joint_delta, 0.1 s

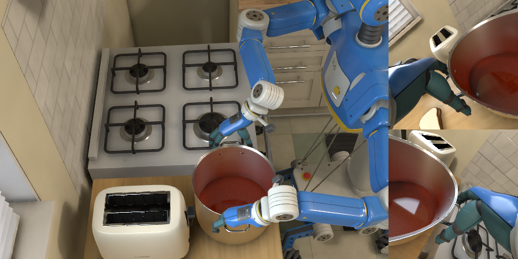R joints 103 9 -68 78 -118 92 -82, 529 225 175, -1 14 -99, 99 -13 -2, 96, tips 16 -10 124, 21 104 125, 4 104 125. L joints 27 83 -3 86 92 -76 1, 563 487 177, -3 -14 -99, -99 12 1, 96, tips 15 11 124, 21 -104 125, 4 -106 125. Torso joints 569. Camera 712 1114 1454, -5 -61 -79, -99 14 -5

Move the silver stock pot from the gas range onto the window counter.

R507502506497506504495500t500500500i500500501m500500500 L511501497495501492500499t500500500i500500500m500501500
